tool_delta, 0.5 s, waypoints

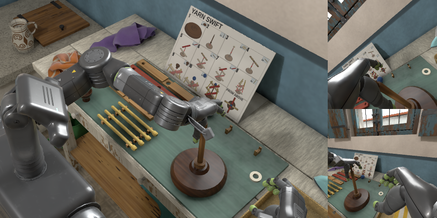R 229 794 477, -38 71 60, 59 -31 75, 50, tips 15 14 124, 21 79 126, 4 79 125, -12 80 122, -28 82 109. L 135 870 762, 18 97 19, -66 26 -70, 96, tips 15 12 123, 24 -106 124, 7 -106 125, -10 -40 66, -21 -39 60. Base. Camera 1119, 0 72 69, 100 0 0

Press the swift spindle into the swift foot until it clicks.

R500500500500500500501t500500500i500500500m500500500r500500500l500501500 L500506524t500500500i500500500m500500500r500500500l500500500 B500500500
